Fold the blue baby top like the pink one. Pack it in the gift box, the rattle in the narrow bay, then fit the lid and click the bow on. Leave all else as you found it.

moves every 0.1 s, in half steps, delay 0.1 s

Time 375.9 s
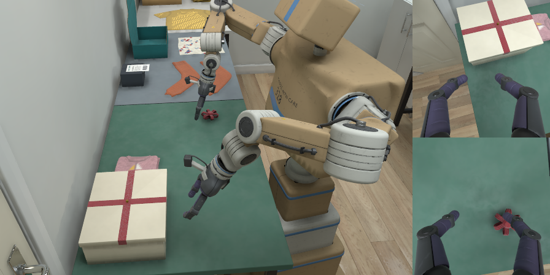C538 R490711566478597501520503598084t500450646i500550647e514621611 L487678405448585509514499599052t500534646i500466646e561603364

R537518569503504496500 L526488505496496497500
R534516564503506496500 L526488505496496497500
R521510539
L506496501498498500500
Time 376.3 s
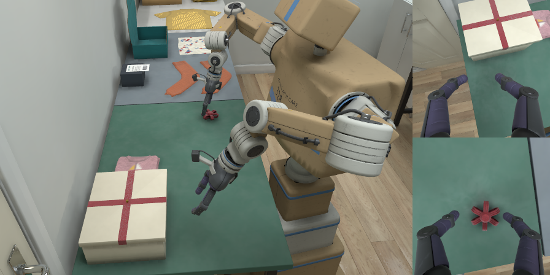C538 R497715580480598503523502597084t500450646i500550647e529630622 L491676406450586505511501599052t500534646i500466646e562600365

R502498500502500500500
R502496498
hold
L504498499
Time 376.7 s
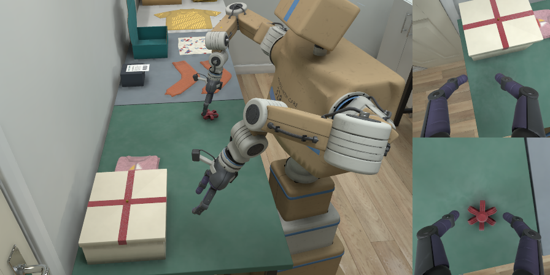C538 R498715580480598504523501597084t500450646i500550647e531631623 L491676406450586504511501599052t500534646i500466646e562599366

hold
R500496498 L503500496
L505500497
R500498498
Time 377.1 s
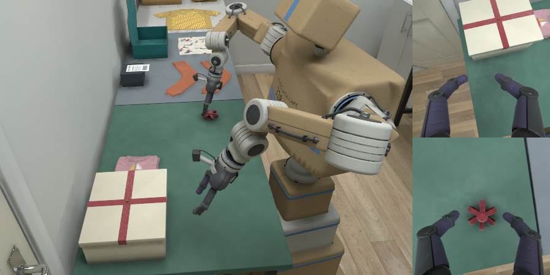C538 R498715580480598504523501597084t500450646i500550647e531631623 L492676406450586504511501599052t500534646i500466646e562599366

hold
L502498498
R502496498
R504500499e494490499
R508512500
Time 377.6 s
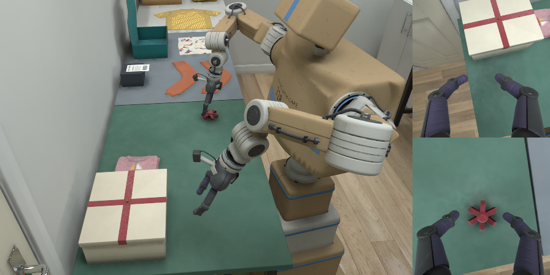C538 R497715580480598504523501597084t500450646i500550647e530630623 L492677406450586504511501599052t500534646i500466646e562599365

R512522502
R514524503
R512520502
R510518500
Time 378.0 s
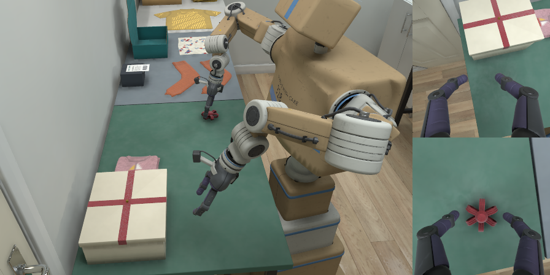C538 R499719581480598504523501597084t500450646i500550647e530631623 L492677406450586504511502599052t500534646i500466646e562599365

R506516499
R504514499e498508498
R502510498e498508500
R502504500e500506500
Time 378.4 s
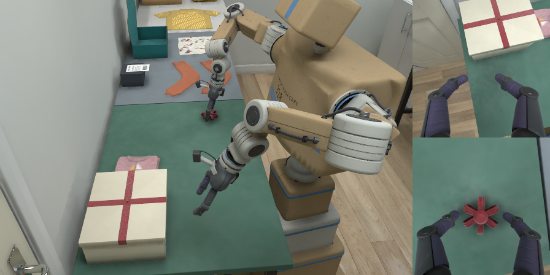C538 R500724581480598504523501597084t500450646i500550647e530632623 L492677406450586504511501599052t500534646i500466646e562599365

hold
hold
R502496498
Rt500507500i500496500
R505496497
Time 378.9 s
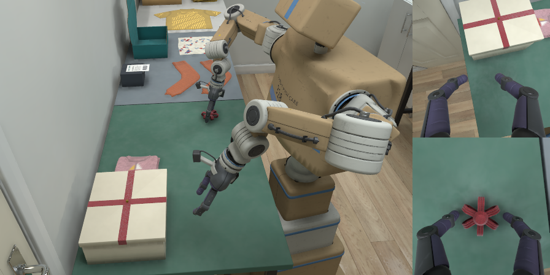C538 R500724581480598504523501597084t500450646i500550647e531633623 L492677406450586504511501599052t500534646i500466646e562599365

Rt500505500i500495500
R502496498t500501500i500495500
Ri500495500
Rt500501500i500495500
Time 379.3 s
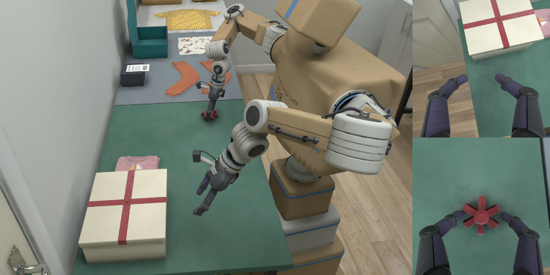C538 R501724580480598504523501597072t500456646i500545647e530633623 L492677406450586504511501599052t500534646i500466646e562599365

Rt500504500i500495500
Rt500505500i500495500
Rt500505500i500495500
Rt500505500i500495500
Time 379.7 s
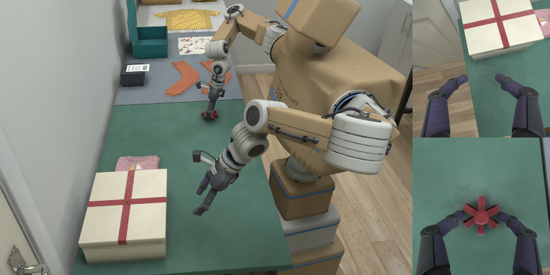C538 R500724580480598504523501597063t500459646i500539647e530633623 L492677406450586504511501599052t500534646i500466646e562599365

Rt500505500i500495500
Rt500505500i500495500
Rt500505500i500495500
Rt500505500i500495500
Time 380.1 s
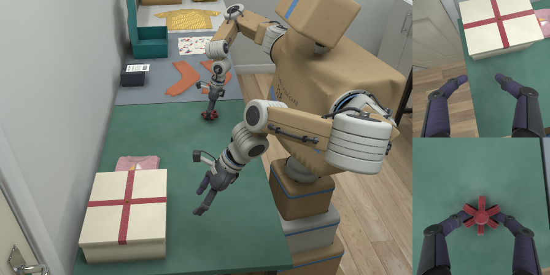C538 R500724580480598504523501597051t500465646i500533647e530633623 L492677406450586504511501599052t500534646i500466646e562599365

Rt500505500i500494500
Rt500505500i500494500
Rt500505500i500494500
Rt500505500i500494500
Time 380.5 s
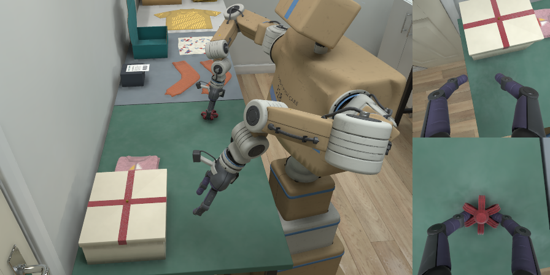C538 R500724580480598504523501597039t500472646i500527647e530633623 L492677406450586504511501599052t500534646i500466646e562599365

Rt500502500i500496499
Rt500508498i500488496
R502496498t500514495i500479492
R502494498t500518494i500474490
